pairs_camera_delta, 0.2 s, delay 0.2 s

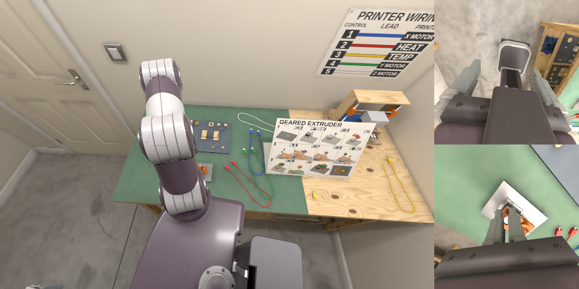R -138 90 857, 0 53 85, 70 -61 38, 13. L -466 447 473, 0 53 85, 18 -84 52, 94. Base. Head -79 58. Camera 1710, 0 -53 -85

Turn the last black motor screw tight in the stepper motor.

R: position x=+0 y=-2 z=-10 rotation rx=+0.3 ry=-17.6 rz=-28.4 | L: position x=+0 y=+0 z=+0 rotation rx=+0.1 ry=+0.0 rz=+0.0 | base forward=+0 left=+0 turn_left=+0.0
